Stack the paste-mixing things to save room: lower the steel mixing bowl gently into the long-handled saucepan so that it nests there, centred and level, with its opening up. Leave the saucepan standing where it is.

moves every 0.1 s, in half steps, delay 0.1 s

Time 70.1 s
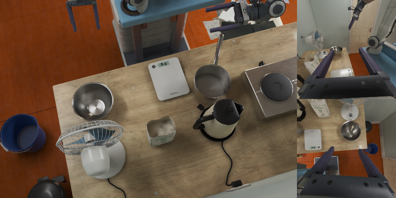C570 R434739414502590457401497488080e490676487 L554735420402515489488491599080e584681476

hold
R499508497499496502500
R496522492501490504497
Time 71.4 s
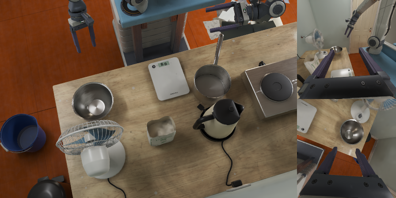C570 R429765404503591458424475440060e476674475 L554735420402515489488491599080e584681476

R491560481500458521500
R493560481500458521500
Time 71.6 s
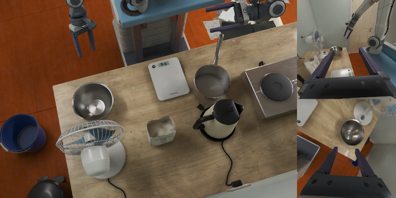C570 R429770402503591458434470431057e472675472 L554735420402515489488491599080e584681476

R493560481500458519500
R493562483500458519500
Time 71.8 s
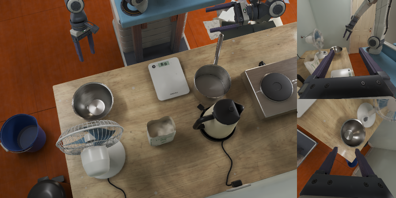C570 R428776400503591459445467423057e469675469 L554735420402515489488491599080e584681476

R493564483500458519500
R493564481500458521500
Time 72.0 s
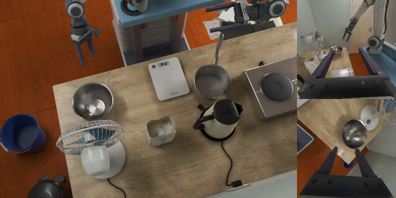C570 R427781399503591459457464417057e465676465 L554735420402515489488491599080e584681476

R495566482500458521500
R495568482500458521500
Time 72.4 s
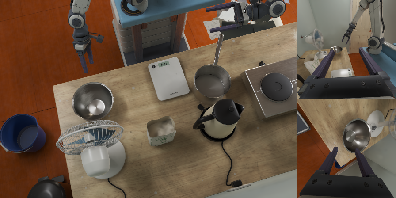C570 R427793396503591460484460410057e458679456 L554735420402515489487491599080e584681476

R499572483499466516500
R498566485500474513500
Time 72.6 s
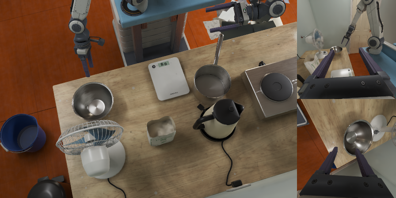C570 R427800394502591460496460409057e454682452 L554735420402515489487491599080e584681476

R498558487500482508500
R499548489
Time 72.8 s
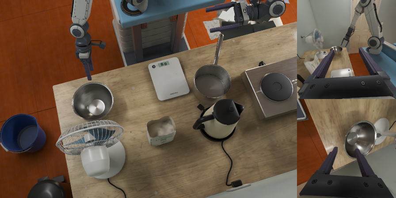C570 R426805393502592460503460409057e451685448 L554735420402515489487491599080e584681476

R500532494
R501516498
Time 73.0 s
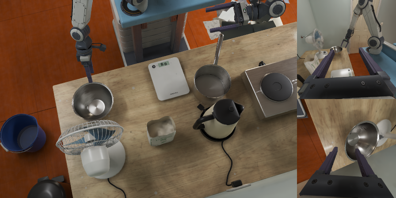C570 R426809392502591460505460409057e449686445 L554735420402515489488491599080e584681476

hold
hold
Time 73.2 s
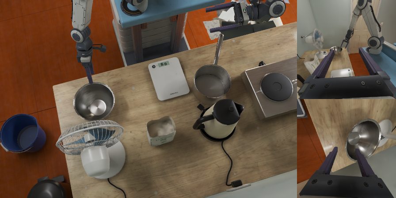C570 R426809392502591460505459409057e449687445 L554735420402515489488491599080e584681476

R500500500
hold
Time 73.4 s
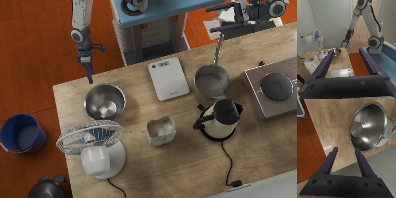C570 R426809392502591459505459409057e449687445 L554735420402515489488491599080e584681476

R503500497502498501500
R518504491502492501500
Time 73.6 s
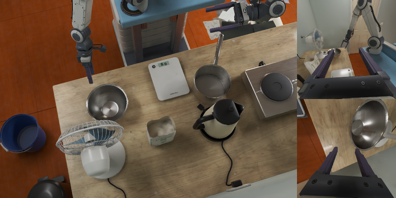C570 R427809392502591460505460409057e449687444 L554735420402515489488491599080e584681476

R533512483500484500500
R543526476500474500500
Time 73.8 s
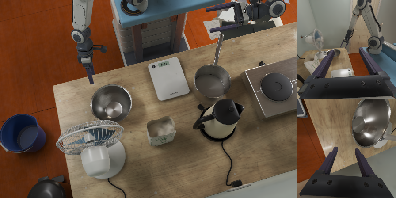C570 R429810391504592460509460409057e449687443 L554735420402515489488491599080e584681476

R547538471500470500500
R537548470499474502500
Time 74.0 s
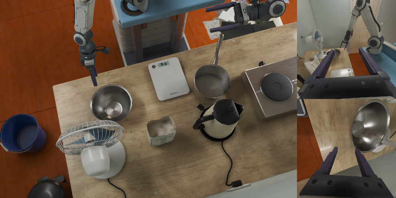C570 R433813388507592461517460410057e449689440 L554735420402515489488491599080e584681476

R526552470500482500500
R514546477
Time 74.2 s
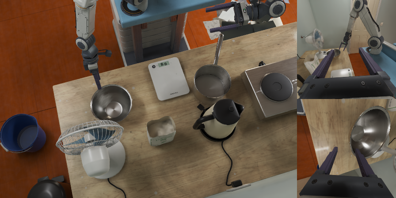C570 R436818386509592461523460411057e447692435 L554735420402515489488491599080e584681476

R507536483500496500500
hold
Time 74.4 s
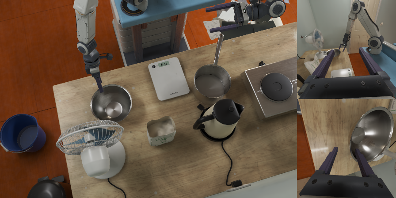C570 R436821384510592462524460411057e446695432 L554735420402515489488491599080e584681476

hold
hold
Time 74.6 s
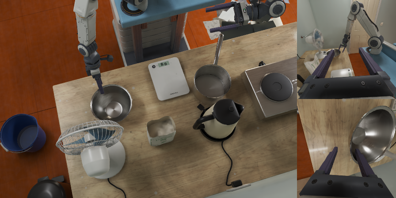C570 R436822384510592462524460411057e446696431 L554735420402515489488491599080e584681476

hold
R520500498
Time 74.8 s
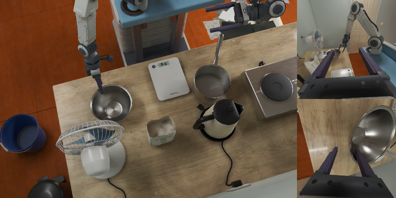C570 R436822384510592462524460411057e446696431 L554735420402515489488491599080e584681476

R535500494498500499500
R544500495
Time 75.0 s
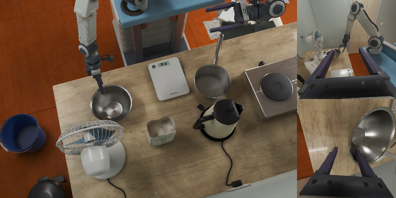C570 R439822383510592461524460412057e447696431 L554735420402515489488491599080e584681476

R537498495
R523500499
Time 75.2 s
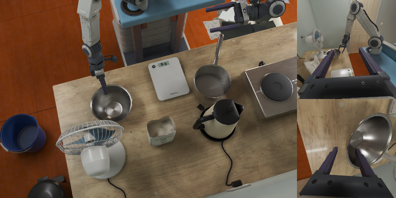C570 R443822383510591461524460412057e449695430 L554735420402515489488491599080e584681476

hold
hold
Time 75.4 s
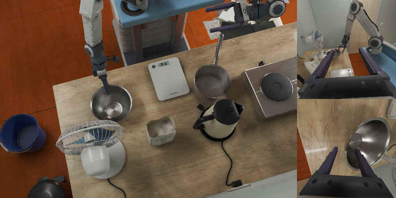C570 R444822383510591461524459412057e450695430 L554735420402515489488491599080e584681476

R502500501
hold
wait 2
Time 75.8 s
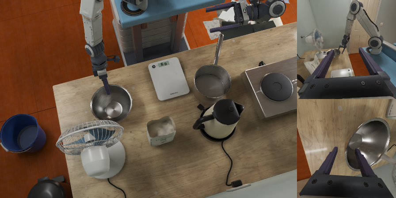C570 R444822383510591461524459412057e450695430 L554735420402515489488491599080e584681476

R500500500500500500460
R500500500500500500460
R500500500500500500460
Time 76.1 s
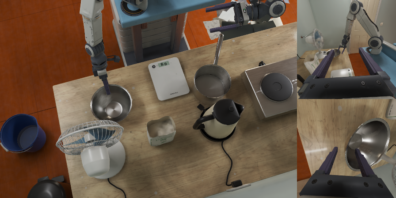C570 R444822383510591461524459412040e450695430 L554735420402515489488491599080e584681476

R500500500500500500475
hold
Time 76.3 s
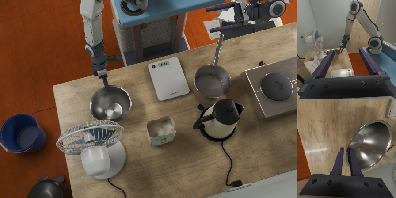C570 R444822383510591461524459412007e450695430 L554735420402515489488491599080e584681476

hold
R499498502
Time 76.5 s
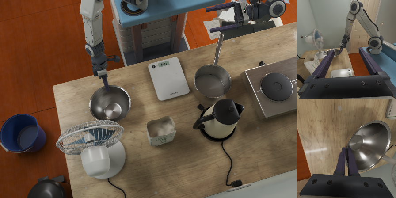C570 R444822383510591461524459412006e450695430 L554735420402515489488491599080e585681476

R500482500
R502460501
